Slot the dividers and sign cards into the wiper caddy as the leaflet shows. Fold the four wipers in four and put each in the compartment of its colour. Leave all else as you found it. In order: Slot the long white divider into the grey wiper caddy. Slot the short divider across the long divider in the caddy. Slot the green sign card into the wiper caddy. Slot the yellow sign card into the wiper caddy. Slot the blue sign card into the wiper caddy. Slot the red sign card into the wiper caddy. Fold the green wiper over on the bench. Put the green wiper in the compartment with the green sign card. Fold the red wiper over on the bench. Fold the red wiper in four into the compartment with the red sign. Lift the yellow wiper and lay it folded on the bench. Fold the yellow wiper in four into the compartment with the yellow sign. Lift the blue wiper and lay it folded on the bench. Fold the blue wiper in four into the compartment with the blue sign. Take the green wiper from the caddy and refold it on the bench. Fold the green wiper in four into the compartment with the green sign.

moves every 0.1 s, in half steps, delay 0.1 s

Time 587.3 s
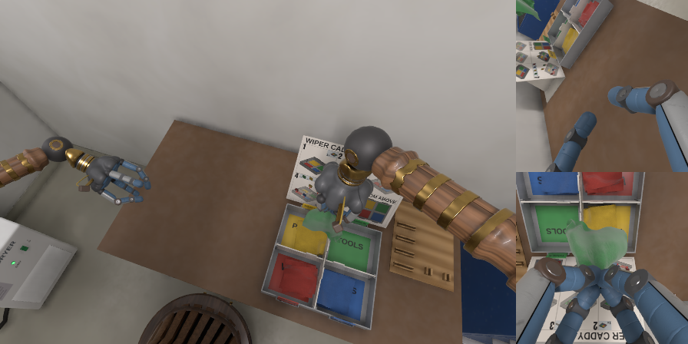C562 R552678317500600500455500589004t500487676i504499677m499511676r485499673e595576228 L407720347583546469460510409027t500524679i646500658m500477679r354500657e288659288

R435478513 L515492501492498481500
R435478513 L515490501492498481500
R437478513 L515492501490498482500
R438478515e483490551 L515492503490498482500
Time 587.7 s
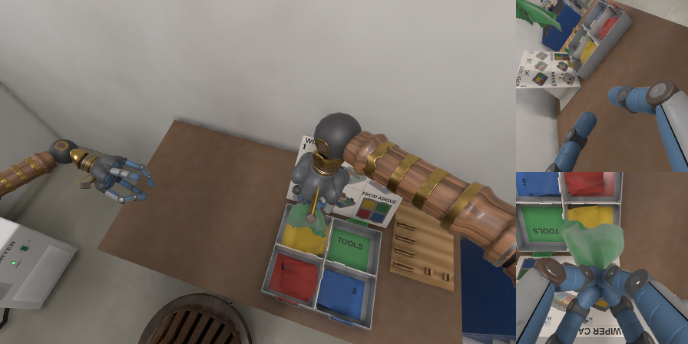C562 R537673321500600500455500589004t500487676i504499677m499511676r485499673e592574237 L411718348589532467463509408027t500524679i646500658m500477679r354500657e293667286

R436480515e481486552 L515492503490498482500
R436478515 L515492501492500481500
R435478513 L515492501492500481500
R437478513 L515490503490498482500
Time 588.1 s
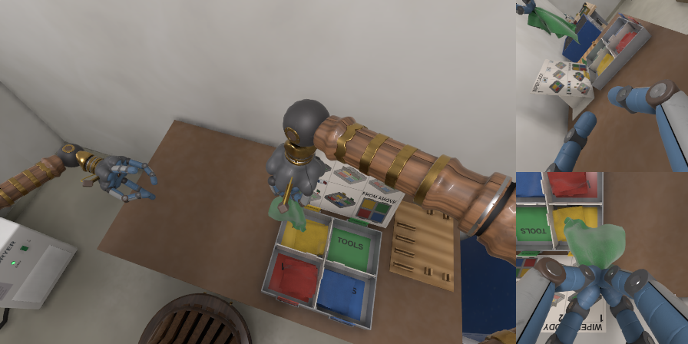C562 R523669324500600500455500589004t500487676i504499677m499511676r485499673e587571248 L414716349593516466464507407027t500524679i646500658m500477679r354500657e300674285

R437478513e475488551 L516490500490498482500e530524503
R437478513e470486554 L516492500490498482500
R437478513e471492552 L515492501492498481500
R435478513e473494550 L517492502492498481500
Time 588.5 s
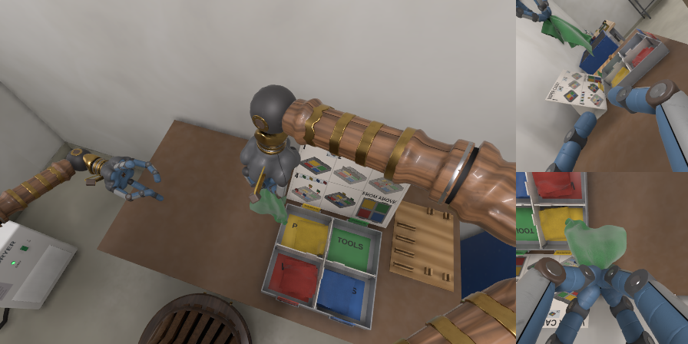C562 R509664328500600500455500589004t500487676i504499677m499511676r485499673e581568259 L417714349594500467467504406027t500524679i646500658m500477679r354500657e306679285

R438478515e467494553 L516490500490498482500
R438478515e467494551 L516492500490498484500
R437478513e464494549 L515492501492500483500
R437478513e462494548 L515492501492500485500e540528497
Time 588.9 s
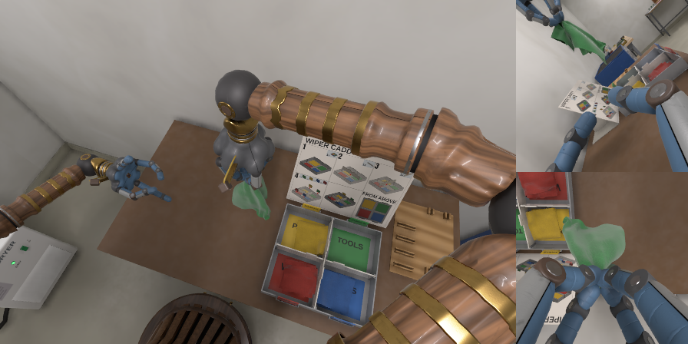C562 R494659331500600500455500589004t500487676i504499677m499511676r485499673e574565270 L421711351594485468468502405027t500524679i646500658m500477679r354500657e313685285

R443480511e465496543 L512494499493498489500e540530488
R452484507e470498538 L510494498496498491500e535524490
R468488503 L507494496496500493500e528518496
R482492502 L505496497e522514497
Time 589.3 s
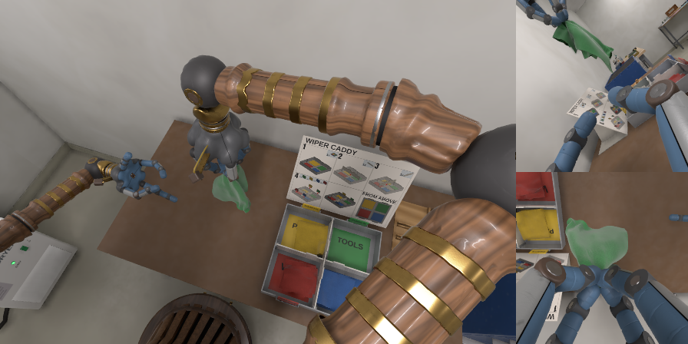C562 R482656334500600500455500589004t500487676i504499677m499511676r485499673e567564277 L423710351592476469469500405027t500524679i646500658m500477679r354500657e320690282

Le513508501
hold
hold
hold
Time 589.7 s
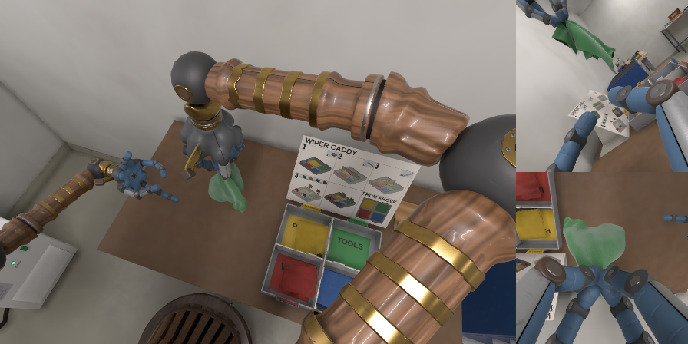C562 R481655334500600500455500589004t500487676i504499677m499511676r485499673e566564278 L423710351592475469468500405027t500524679i646500658m500477679r354500657e321691282

hold
hold
hold
R503498495
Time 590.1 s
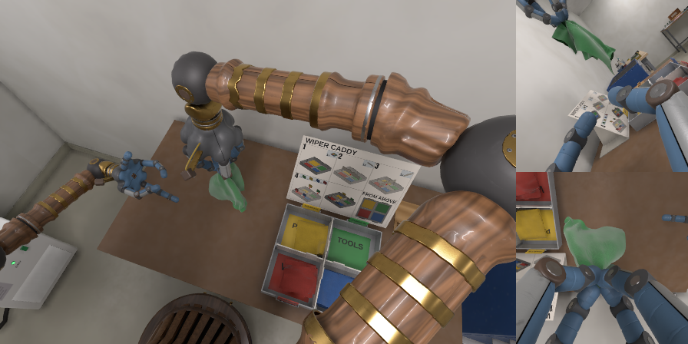C562 R481655334500600500455500589004t500487676i504499677m499511676r485499673e566564278 L423710351592475469468500405027t500524679i646500658m500477679r354500657e321691282

hold
hold
hold
hold
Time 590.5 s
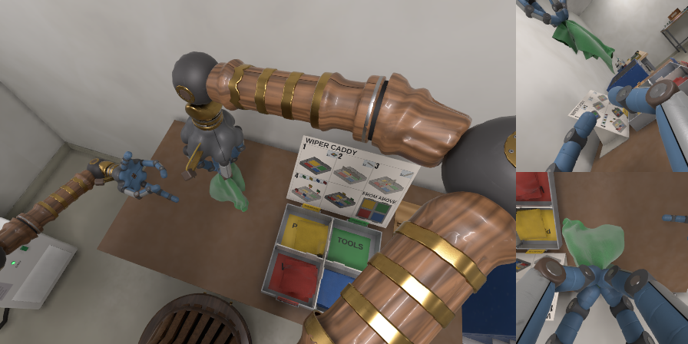C562 R481655334500600500455500589004t500487676i504499677m499511676r485499673e567564278 L423710351592475469468500405027t500524679i646500658m500477679r354500657e321691282

hold
hold
hold
hold
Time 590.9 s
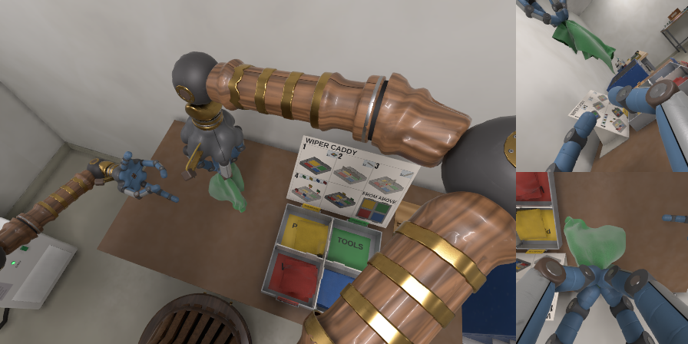C562 R481655334500600500455500589004t500487676i504499677m499511676r485499673e567564278 L423710351592475469468500405027t500524679i646500658m500477679r354500657e321691282

hold
hold
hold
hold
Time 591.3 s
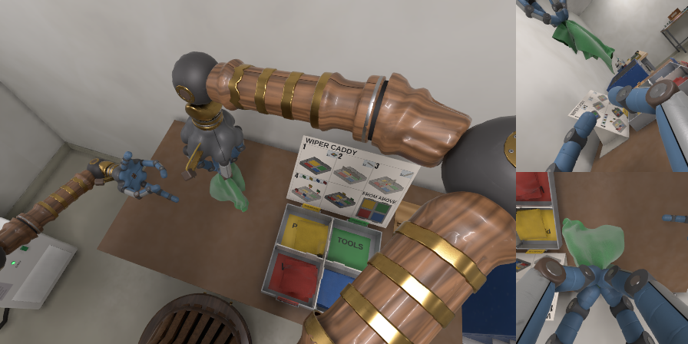C562 R481655334500600500455500589004t500487676i504499677m499511676r485499673e567564278 L423710351592475469468500405027t500524679i646500658m500477679r354500657e321691282

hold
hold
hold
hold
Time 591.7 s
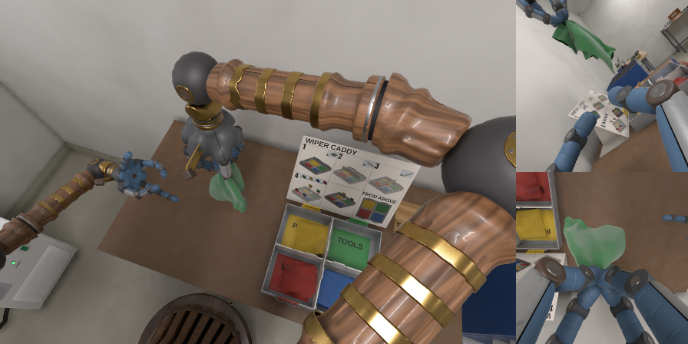C562 R481655334500600500455500589004t500487676i504499677m499511676r485499673e567564278 L423710351592475469468500405027t500524679i646500658m500477679r354500657e321691282

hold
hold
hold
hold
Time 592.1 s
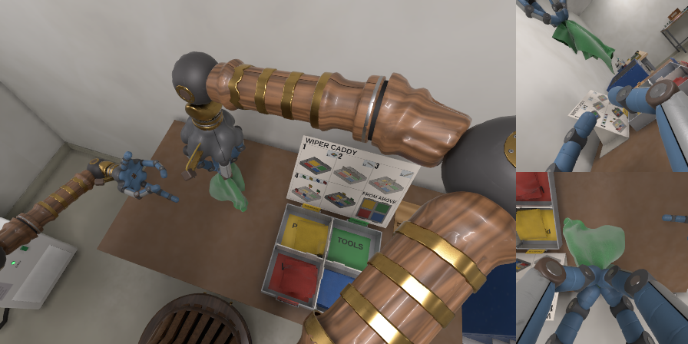C562 R481655334500600500455500589004t500487676i504499677m499511676r485499673e567564278 L423710351592475469468500405027t500524679i646500658m500477679r354500657e321691282

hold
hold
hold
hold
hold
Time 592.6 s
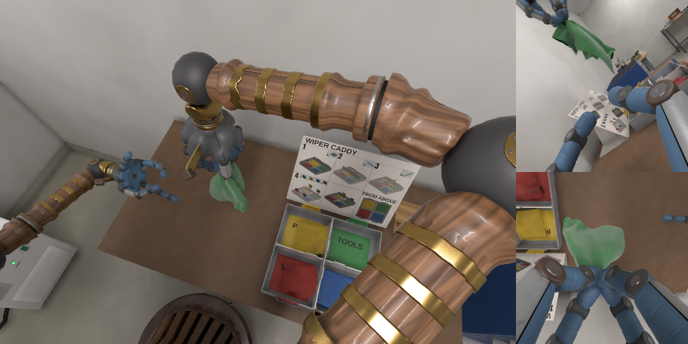C562 R481655334500600500455500589004t500487676i504499677m499511676r485499673e567564278 L423710351592475469468500405027t500524679i646500658m500477679r354500657e321691282

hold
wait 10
R501496498500490500500 L501498498500500498500
R501494498500478500500
R501494496500474500500 L503498495
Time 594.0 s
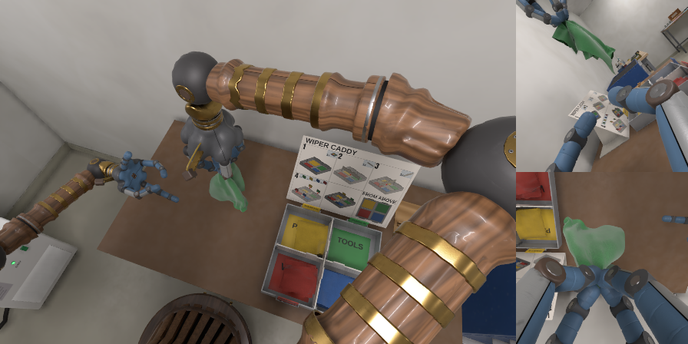C562 R481655334500600500450500587004t500487676i504499677m499511676r485499673e567564278 L423710351592474470468500405027t500524679i646500658m500477679r354500657e322691282

R501494496500472500500 L505496495
R501494496500472500500e497504505 L507496494500500498500
R499492496500472500500 L507498494499500496500
R500492498500470500500 L509498496499500496500
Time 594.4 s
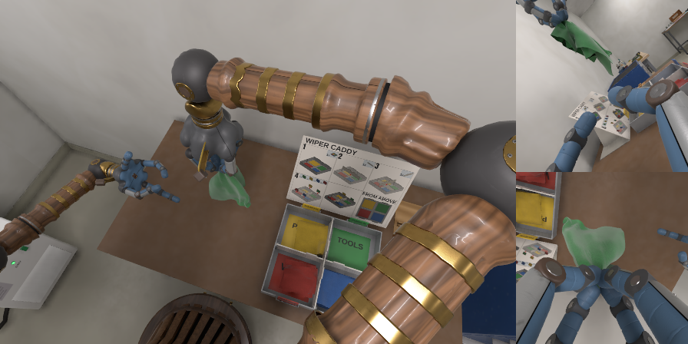C562 R481653334500600500433500574004t500487676i504499677m499511676r485498673e567565278 L424709351591473470468500405027t500524679i646500658m500477679r354500657e323692281

R501494498500470500500 L511496495499500496500
R501494498500470500500 L513496495499500496500
R501492496500468500500e499504502 L515496492499500496500e522512497
R501492496500468500500 L515496492499500494500e529516491
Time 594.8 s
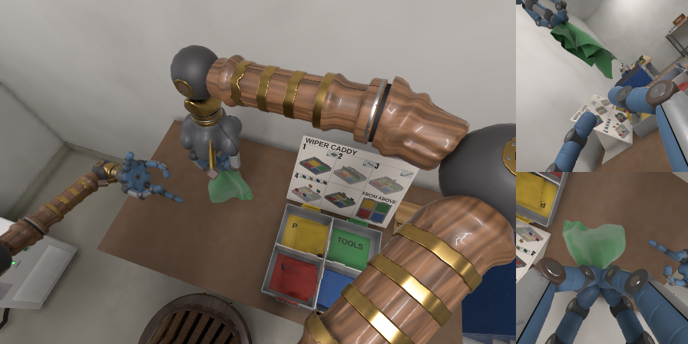C562 R481652334500600500417500556004t500487676i504499677m499511676r485498673e568567278 L427709350590470470468500405027t500524679i646500658m500477679r354500657e326694281

R501492496502468500500 L515496492499498494500e529516493
R499492496502468500500 L519496492497500495500
R499492496500466500500r527502480 L519496492496500493500
R501492498500466500500 L521498493498500492500
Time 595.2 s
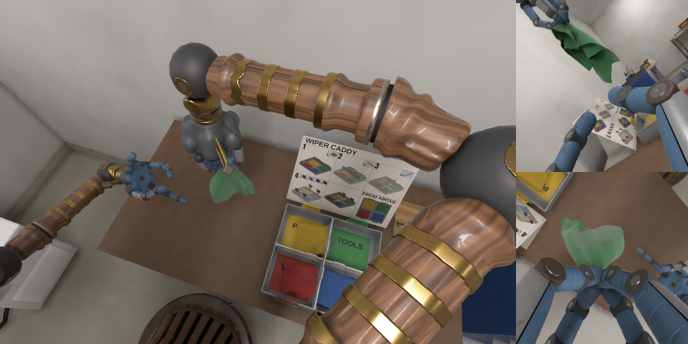C562 R481650334500600500406500533004t500487676i504499677m499511676r485498673e568568278 L430708349589465471468500405027t500524679i646500658m500477679r354500657e331697279

R501492498500466498500 L521498493498500492500
R500492498500466498500e499504504 L521494491498500492500
R499492496500466500500e499504502 L519494492498500492500
R501492496500466500500e502508501 L519496492496500493500
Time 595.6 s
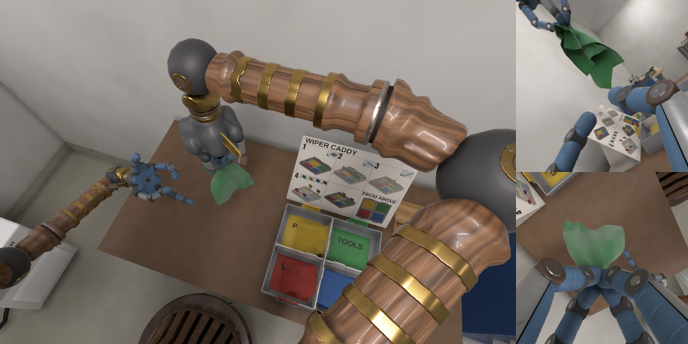C562 R481649334500600500400500506004t500487676i504499677m499511676r485498673e568569278 L435708348586459471468500405027t500524679i646500658m500477679r354500657e336699279

R501492496500464500500e501512504 L521496491496500493500
R499492496500464500500e501510504 L521496491498498492500
R500492498500466500500e499510504 L521496491498498492500e530512497
R500490498500464500500e501508504 L519496493499500494500e534512496
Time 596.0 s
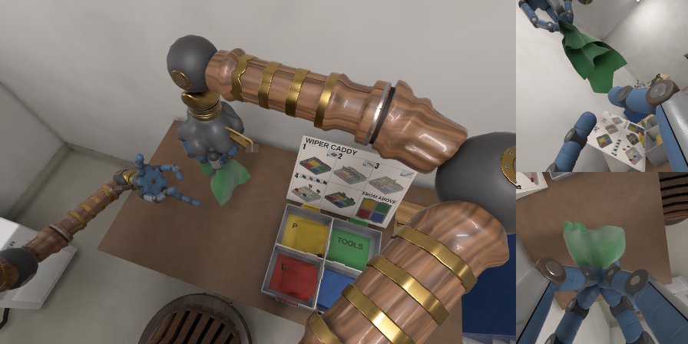C562 R481647334500600500402500478004t500487676i504499677m499511676r485498673e569571278 L439707347584453472469500405027t500524679i646500658m500477679r354500657e341700278

R501490496500464500500e500510502 L519496492497500495500e533512499
R501492496500464500500e500508502 L519496492496500493500
R499492496500464500500 L521496491498500492500
R500492498500466500500 L521496491498500492500
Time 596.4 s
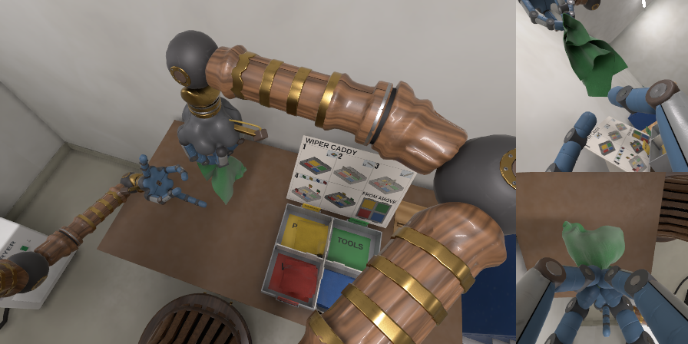C562 R481646334500600500412500452004t500487676i504499677m499511676r485497673e569572278 L444706346581448473469500405027t500524679i646500658m500477679r354500657e346703277

R500492498500466500500 L519494492498500492500
R500492498500464500500 L519496492496500493500
R500492498500464500500e500504502 L519496492496500493500
R499492496500466500500 L521494491498500492500
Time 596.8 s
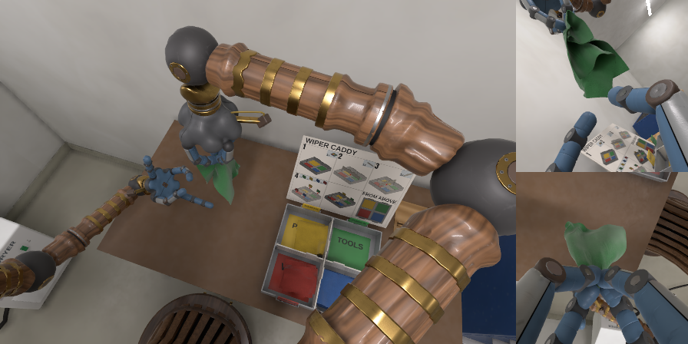C562 R481644334500600500429500430004t500487676i504499677m499511676r485497673e569574279 L448706345578443474468500405027t500524679i646500658m500477679r354500657e351703278

R499490496502466500500 L519494492498498492500e526504504
R499490496502464500500 L519496492496498493500e529506499
R499492496500466500500 L521496491496500493500e526504504
R500494498500468500500 L519496492498500492500e521500510
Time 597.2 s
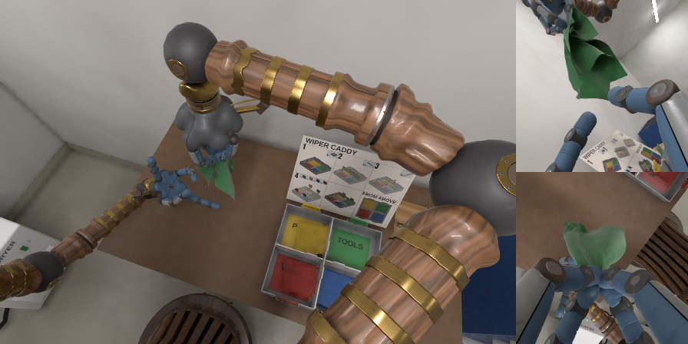C562 R481642334500600500451500413004t500487676i504499677m499511676r486497673e570575279 L452705344574438476469500405027t500524679i646500658m500477679r354500657e356704277

R500492498500466500500 L517496494499500494500
R498492499500466498500 L517496494499500494500
R498492499500468498500 L515496492497500495500e520500506
R497492497500468500500 L513496493497500495500e521502501
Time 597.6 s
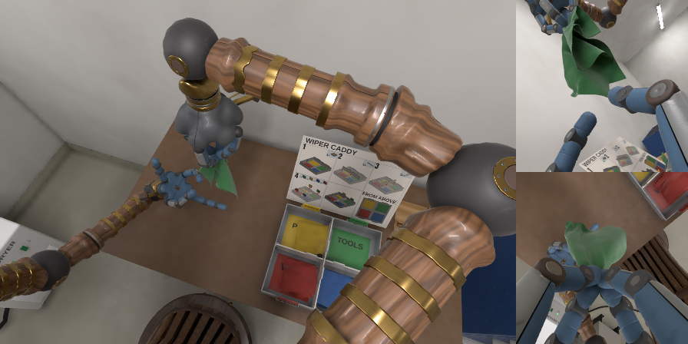C562 R481641334500600500475500403004t500487676i504499677m499511676r486497673e569577280 L457704343571434476468500405027t500524679i646500658m500477679r354500657e360704278

R499492496500468500500 L510496491499500494500e517502504
R501492496500470500500 L511496493499500496500e512500507
R500492498500470500500 L509496496499498496500e509496510
R498494499500470500500 L507498494499498496500e511496510
